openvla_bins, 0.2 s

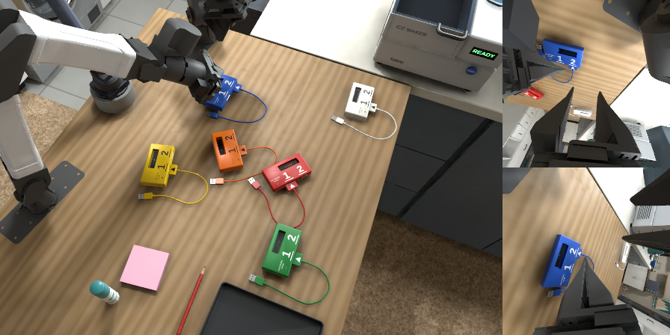R -75 -234 949, 66 6 75, 65 -55 -53, 0. L -66 -319 924, 28 60 75, 37 -79 50, 42. Camera 1680, 2 -48 -88

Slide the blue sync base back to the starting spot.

125 133 136 113 108 130 0 115 105 140 131 127 129 142
